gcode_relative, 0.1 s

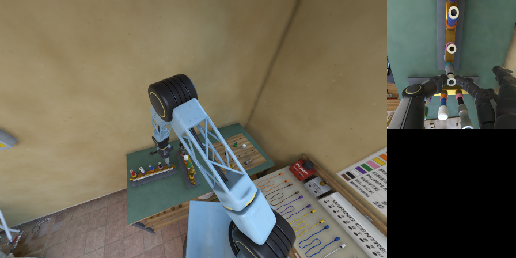R 532 445 200, 7 2 -100, 93 37 7, 11, tips 0 -19 176, 30 100 173, 0 15 178, -30 100 174. Base. Head 3 47. Camera 19 209 1104, 68 4 -73, 5 -100 0

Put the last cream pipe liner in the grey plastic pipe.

G91 G1 X0.0 Y0.1 Z-4.9 A0.0 B0.0 C0.0 S0.0
